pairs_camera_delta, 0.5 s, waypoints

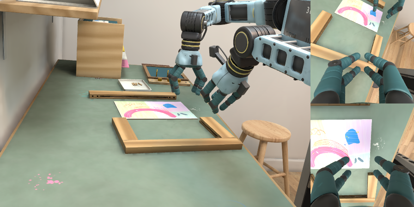R 103 -46 1187, -8 96 26, 96 0 28, 56, tips 18 -36 131, 19 36 131, -19 35 131, -19 -36 131. L 156 -3 921, -24 58 78, 83 -30 48, 8, tips 19 12 131, 19 -12 131, -19 -12 131, -19 12 131. Base. Camera 396, 10 -95 -31

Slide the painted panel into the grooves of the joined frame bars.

R: position x=-111 y=-13 z=+63 rotation rx=-6.1 ry=-0.7 rz=-1.6 grip=+3 thumb thumb_x=+0 thumb_y=-1 thumb_z=+0 index index_x=+0 index_y=+3 index_z=+0 middle middle_x=+0 middle_y=+3 middle_z=+0 ring ring_x=+0 ring_y=-3 ring_z=+0 | L: position x=-45 y=-10 z=+58 rotation rx=+1.7 ry=-40.3 rz=-45.9 grip=+1 thumb thumb_x=+0 thumb_y=+0 thumb_z=+0 index index_x=+0 index_y=+0 index_z=+0 middle middle_x=+0 middle_y=+1 middle_z=+1 ring ring_x=+0 ring_y=+0 ring_z=+0 | base forward=+0 left=+0 turn_left=+0.0
